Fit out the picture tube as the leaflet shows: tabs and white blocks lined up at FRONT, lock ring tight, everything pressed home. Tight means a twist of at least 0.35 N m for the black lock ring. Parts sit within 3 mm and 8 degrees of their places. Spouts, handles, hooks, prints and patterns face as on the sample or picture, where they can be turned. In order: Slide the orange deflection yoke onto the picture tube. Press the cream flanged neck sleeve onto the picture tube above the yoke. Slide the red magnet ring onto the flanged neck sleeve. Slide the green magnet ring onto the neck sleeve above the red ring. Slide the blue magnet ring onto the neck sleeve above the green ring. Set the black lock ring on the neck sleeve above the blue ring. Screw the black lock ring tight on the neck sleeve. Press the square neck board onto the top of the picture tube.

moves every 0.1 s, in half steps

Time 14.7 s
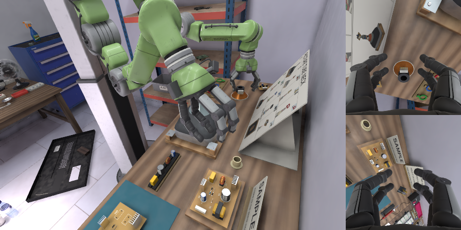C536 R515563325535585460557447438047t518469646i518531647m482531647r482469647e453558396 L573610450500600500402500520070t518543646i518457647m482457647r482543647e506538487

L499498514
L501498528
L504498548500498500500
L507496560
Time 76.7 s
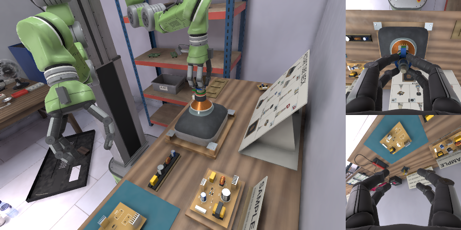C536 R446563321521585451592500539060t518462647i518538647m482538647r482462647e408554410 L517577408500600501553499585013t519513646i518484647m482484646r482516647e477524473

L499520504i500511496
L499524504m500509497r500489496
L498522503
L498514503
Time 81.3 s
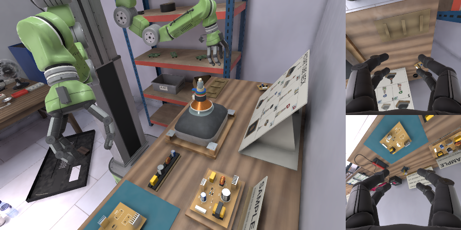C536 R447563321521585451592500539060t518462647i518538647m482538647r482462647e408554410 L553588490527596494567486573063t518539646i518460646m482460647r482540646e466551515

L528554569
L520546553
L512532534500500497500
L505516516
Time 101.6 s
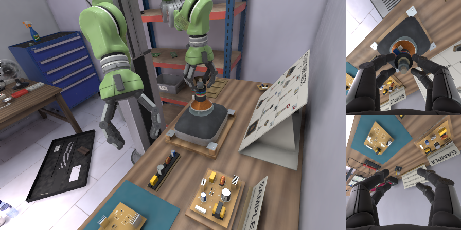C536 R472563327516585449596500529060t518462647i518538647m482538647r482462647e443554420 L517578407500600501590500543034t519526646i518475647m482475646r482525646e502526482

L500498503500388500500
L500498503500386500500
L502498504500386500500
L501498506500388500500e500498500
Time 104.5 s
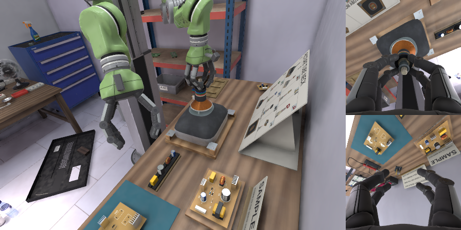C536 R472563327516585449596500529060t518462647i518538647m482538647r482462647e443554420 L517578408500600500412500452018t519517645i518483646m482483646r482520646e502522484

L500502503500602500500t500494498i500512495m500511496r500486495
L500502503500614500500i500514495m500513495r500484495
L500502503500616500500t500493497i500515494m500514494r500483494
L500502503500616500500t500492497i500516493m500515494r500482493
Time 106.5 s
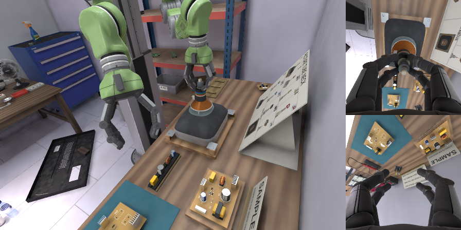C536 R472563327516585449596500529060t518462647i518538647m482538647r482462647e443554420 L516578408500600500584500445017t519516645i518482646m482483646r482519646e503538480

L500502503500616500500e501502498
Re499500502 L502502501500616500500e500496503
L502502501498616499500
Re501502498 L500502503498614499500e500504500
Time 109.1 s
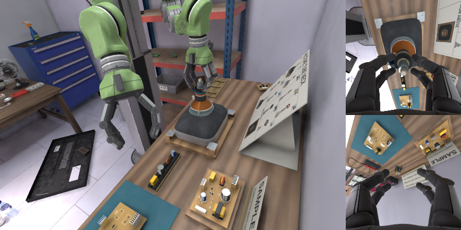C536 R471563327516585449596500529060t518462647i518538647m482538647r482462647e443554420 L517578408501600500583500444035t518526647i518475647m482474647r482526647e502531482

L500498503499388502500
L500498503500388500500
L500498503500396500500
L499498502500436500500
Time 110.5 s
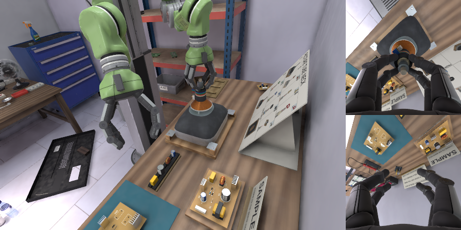C536 R471563327516585449596500529060t518462647i518538647m482538647r482462647e443554420 L517578407500600500595500532019t518517646i518481646m482483646r482518646e502527483

Lt500492498i500513496m500511497r500488496
L499502504500502500500t500492497i500514495m500512496r500487495
L499502504500520500500t500491497i500515495m500513495r500485495
L499504504500544500500i500517494m500514494r500484494
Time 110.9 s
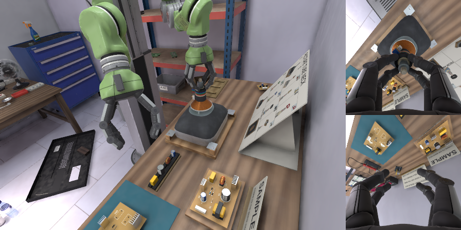C536 R472563327516585449596500529060t518462647i518538647m482538647r482462647e443554420 L517578407500600500598500522019t519516646i518481647m482484646r482518646e502527483

L499504504500572500500t499489496i500518493m500515494r500483494
L499504504500592500500i500519493m500516493r500482493
L499504504498602499500t499488495i500521491m500518492r500481492
L501504506498600499500t499487495i500522491m500519492r500479492e500526500
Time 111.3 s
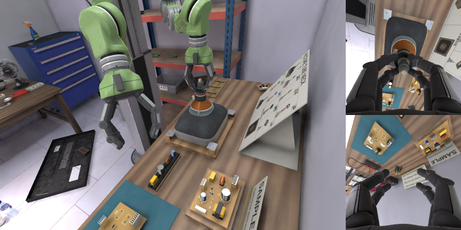C536 R471563327516585449596500529060t518462647i518538647m482538647r482462647e443554420 L516578407500600499590499456019t519516646i518481647m482484646r482518647e502530482

L501504506500584500500t499486494i500523490m500520491r500478491
L502504504500566500500t499485494i500525490m500521491r500477490
L502504504500558500500t499484493i500526489m500523489r500476489
L502504504500556500500t499484493i500527488m500524489r500475488
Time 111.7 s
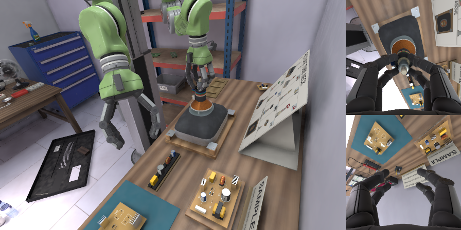C536 R471563327516585449596500529060t518462647i518538647m482538647r482462647e443555419 L516578408500600500559500419019t520516646i518481647m482484646r482517647e502533482

L502504504500556500500t499483492i500528487m500525488r500474487
L502504504500556500500t499482492i500530486m500526487r500473487
L502504504498556499500t498481491i500531485m500527486r500472486
L505504504498554499500t498480491i500532484m500527485r500471485
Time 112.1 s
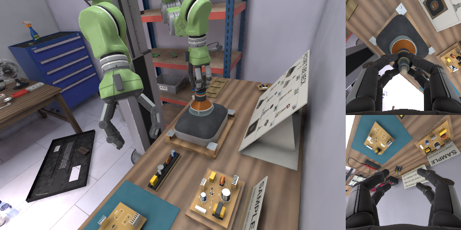C536 R471563327516585449596500529060t518462647i518538647m482538647r482462647e443555419 L516578408500600499523499403018t521516646i518481647m482485646r482517646e502535482

L505502504500542500500i500533483m500528484r500470484
L503502502500528500500t497479490i500534483m500529484r500469483
L504502501500522500500t497478490i500535482m500530483r500468483
L505502504499522502500t497478489i500537481m500531482r500467482
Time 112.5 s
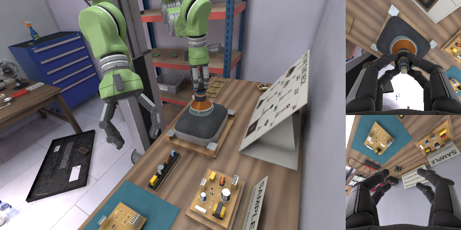C536 R471563327516585449596500529060t518462647i518538647m482538647r482462647e443555419 L516578408500600500504500400018t522515646i518480647m482486646r482516646e502536481

L500500503500496500500
hold
hold
hold
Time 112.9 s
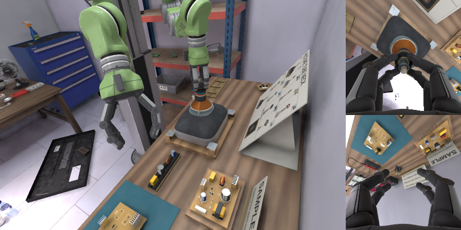C536 R472563327516585449596500529060t518462647i518538647m482538647r482462647e443555419 L516578408500600500507500400018t522515646i518481647m482486646r482516646e502535481

hold
L506502502500508500500
L509504502500518500500
L509504502498520499500
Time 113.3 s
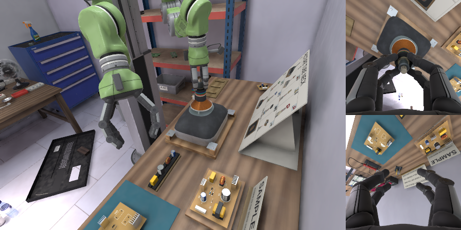C536 R471563327516584449596500529060t518462647i518538647m482538647r482462647e443555419 L516578408500600500500500400018t522515646i518480647m482486646r482516646e502535481

L509504502498520499500
L509504502500514500500
hold
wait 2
L509502502t497480490i500534483m500527484r500470484
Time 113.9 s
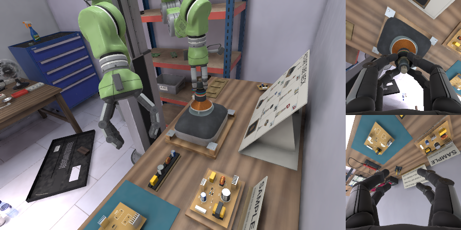C536 R471563327516584449596500529060t518462647i518538647m482538647r482462647e443555419 L516578408500600500494500400018t523515646i518480647m482487646r482516646e502536481

L509500502t497492496i500519492m500512493r500486493
Lt496508500i500499498m500493499r500505499
Lt496513501i500492500m500486501r500512500
Lt496515501i500490500m500484501r500514500
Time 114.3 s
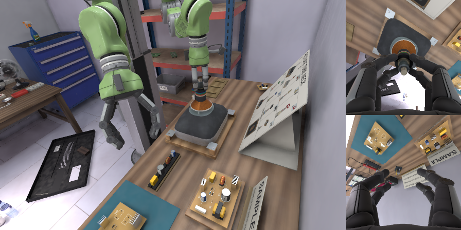C536 R472563327516585449596500529060t518462647i518538647m482538647r482462647e443555419 L517578408500600500493500400029t519523646i518478646m482479646r482522646e503536481

Li500491501r500512501
Lt500503500i500496500m500495500r500504500
L496494505t500502500i500497500m500497500r500503500
L498482503500490500500t500507500i500492500m500492500r500507500
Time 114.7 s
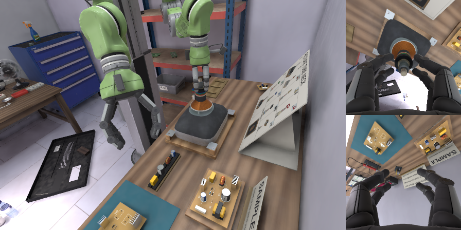C536 R472563327516585449596500529060t518462647i518538647m482538647r482462647e443555419 L517578408500600500493500400043t518530646i518471646m482470646r482530646e503536481

L499468502500476500500t500513500i500487500m500487500r500513500
L500446503497456500500t500516500i500483500m500483500r500517500
L507432508497446500500t500517500i500482500m500483500r500518500
Re501502498 L526440525491454498500r500512500e507456528
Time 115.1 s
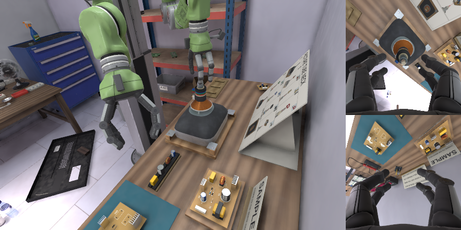C536 R472563327516585449596500529060t518462647i518538647m482538647r482462647e443555419 L518566408501600498525498403080t518549646i518452647m482452647r482548647e503528481

L549462545485468496500t500506500m500493500
L565486560476474495500
L574504564472474494500
L578516566472474491500
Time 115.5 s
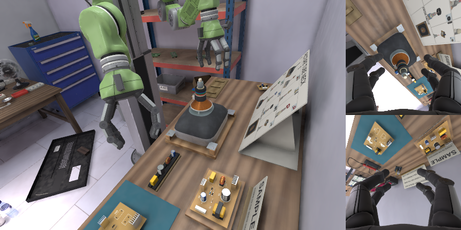C536 R472563327516585449596500529060t518462647i518538647m482538647r482462647e443555419 L533564420507598480544479413088t518552646i518448647m482448647r482552646e504532496

L579522568471474488500
L579524565472474487500
L577526564475474486500
L576530562480474487500
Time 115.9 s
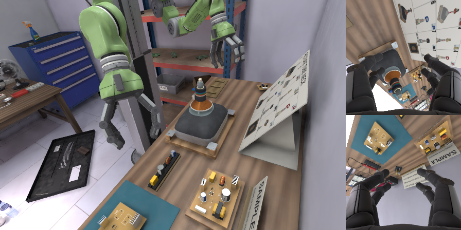C536 R472563327516585449596500529060t518462647i518538647m482538647r482462647e443555419 L551569433521591464557459429088t518552646i518448647m482448647r482552646e501544513

L573532563484474488500
L572534560490474490500
L572534557492474494500
L574538558497472498500
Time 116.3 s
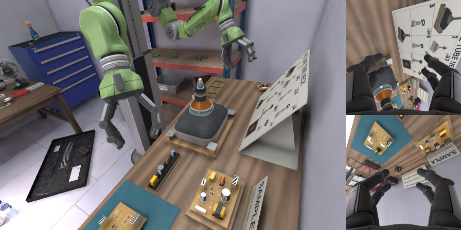C536 R472563327516585449596500529060t518462647i518538647m482538647r482462647e443555419 L567577446533587462567451445088t518552646i518448647m482448647r482552646e498551521

L574540558502472501500
L576542558505472506500
L576546558507472510500
L575548557511472516500
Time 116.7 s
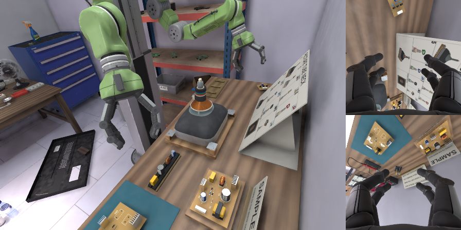C536 R472563327516585449596500529060t518462647i518538647m482538647r482462647e443555419 L584586459534590473580457458088t518552646i518448647m482448647r482552646e502552520

L573550556513474520500
L576554555515472524500
L576560555517470528500
L570562550515472529500
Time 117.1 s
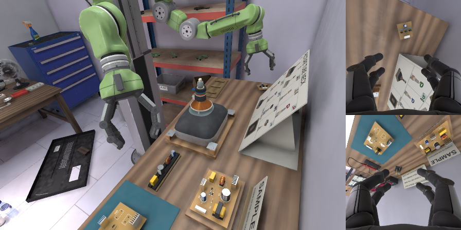C536 R472563327516585449596500529060t518462647i518538647m482538647r482462647e443555419 L600600471519597488594478473088t518552646i518448647m482448647r482552646e517549514

L560558543512476527500
L554558538512478524500
L546560535510478520500
L535550527506482515500
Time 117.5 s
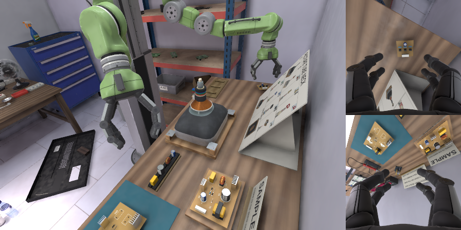C536 R472563327516585449596500529060t518462647i518538647m482538647r482462647e443555419 L611613479503600498599497488088t518552646i518448647m482448647r482552646e536544509

L521534516506488509500
L508516509502492504500
hold
hold
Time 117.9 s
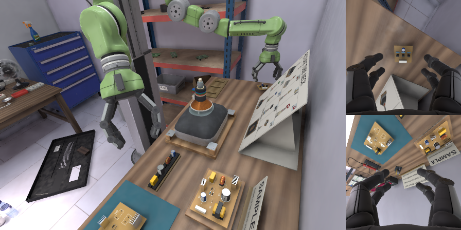C536 R472563327516585449596500529060t518462647i518538647m482538647r482462647e443555419 L613616481500600499600500493088t518552646i518448647m482448647r482552646e541542508

hold
hold
hold
L500500500
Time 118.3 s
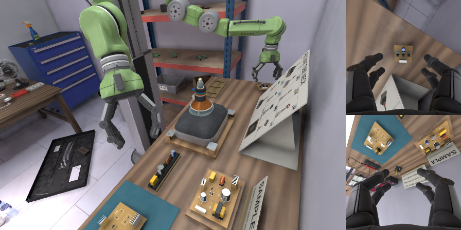C536 R472563327516585449596500529060t518462647i518538647m482538647r482462647e443555419 L613616480500600499600500493088t518552646i518448647m482448647r482552646e541542508

L498500499
hold
hold
hold
L499512504t500491500i500506500m500506500r500494500
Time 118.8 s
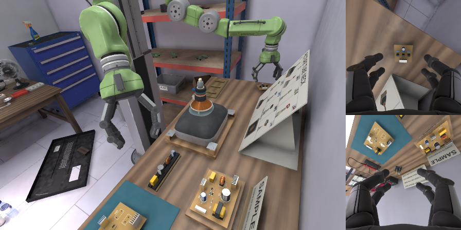C536 R472563327516585449596500529060t518462647i518538647m482538647r482462647e443555419 L613617480500600499600500493088t518552646i518448647m482448647r482552646e541542508

L500528507t500485500i500511500m500511500r500488500
L500544507i500512500m500512500r500488500
L499554504501502498500t500493500i500512500m500512500r500488500
L498544503i500512500m500512500r500488500
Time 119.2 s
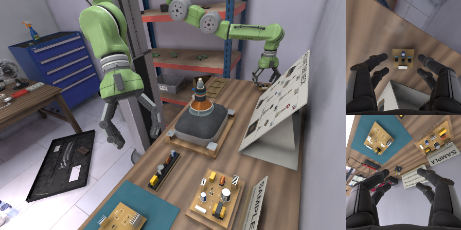C536 R472563327516585449596500529060t518462647i518538647m482538647r482462647e443555419 L613626481500600499600500492062t518538646i518459647m482460647r482540646e543544508

L498526503t500495500i500512500m500512500r500488500
L499510502t500489500i500510500m500510500r500494500
Li500505500m500505500r500495500
Lt500495500i500499500m500499500r500501500
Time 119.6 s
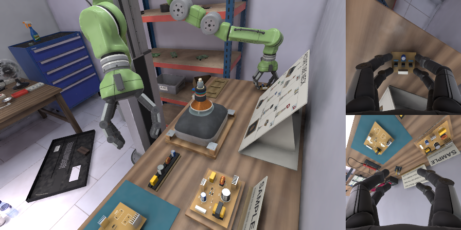C536 R472563327516584449596500529060t518462647i518538647m482538647r482462647e443555419 L613629481500600499600500492046t518531647i518469647m482469647r482532647e543544508

Lt500496499i500509498m500509498r500490498
Li500511498m500511498
Lt500495499i500513498m500512498r500489498
Lt500494498m500510498r500491498
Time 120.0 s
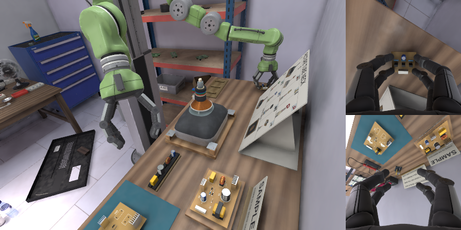C536 R472563327516585449596500529060t518462647i518538647m482538647r482462647e443555419 L613629481500600500600500492041t518529646i518472646m482472646r482529646e543544508

Lt500494499i500510498m500510498r500489498
Lt500495499i500511497m500511497r500487497
Lt500494499i500512497m500512497r500486497
Lt500493498i500514496m500514496r500484496
Lt500492498i500515496m500515496r500483496
Lt500491497i500516495m500517495r500481495
Lt500490497i500518495m500518495r500480494
L496500502
L496486502
L496468499500504500500
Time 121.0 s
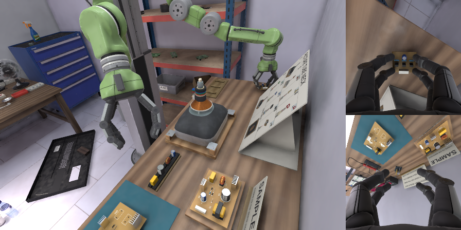C536 R472563327516585449596500529060t518462647i518538647m482538647r482462647e443555419 L613628481500600500600500492038t518527646i518473646m482473646r482529646e543545508

L494440495500518500500i500517495m500517495
L484418491500530500500
L472398484500540500500t500491497i500516495r500481495
L461392475500546503500
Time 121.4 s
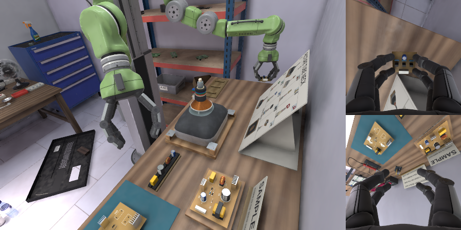C536 R472563327516585449596500529060t518462647i518538647m482538647r482462647e443555419 L610612479501600499596499472038t518527646i518473646m482473646r482529646e537543508

L457404467500544503500
L452420464502538501500
L446430459500538500500
L440434457499540502500
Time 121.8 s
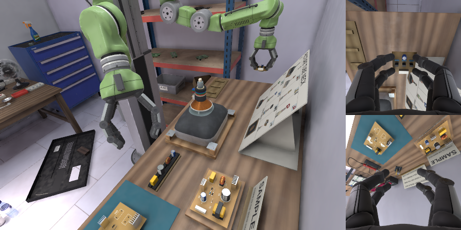C536 R472563327516585449596500529060t518462647i518538647m482538647r482462647e443555419 L600593471501600500583499445038t518527646i518473646m482473646r482530646e531540507

L438440456500538503500
L438446456500536503500
L432448451500538503500
L425448443500542503500
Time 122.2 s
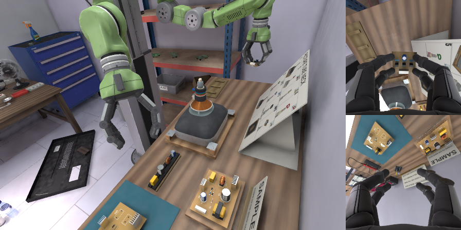C536 R472563327516585449596500529060t518462647i518538647m482538647r482462647e443555419 L586581461501600500565499424038t518527646i518473646m482473646r482530646e524536505

L425452443499540502500
L429458448499538502500
L430462450499536502500
L430466450500536503500
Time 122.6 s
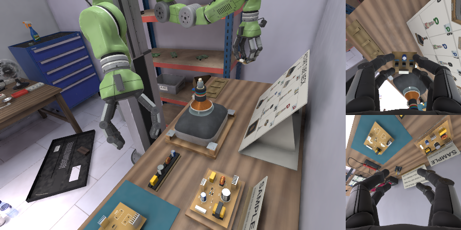C536 R472563327516585449596500529060t518462647i518538647m482538647r482462647e443555419 L571572449501600499540499409038t518527646i518473646m482473646r482530646e518532502

L430468450500536503500
L429468448499536502500
L430470450499536502500
L430472450500536500500
